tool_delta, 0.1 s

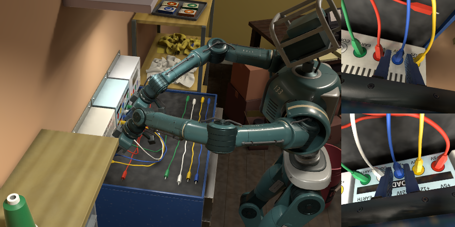R -147 1009 1421, -58 81 10, -16 1 -99, 22. L -185 992 1172, -57 82 9, -16 0 -99, 28. Base. Camera 1082, 1 57 82, 100 -3 0

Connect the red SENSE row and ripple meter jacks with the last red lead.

R499501498500500500506 L500501499500500500500 B500500500
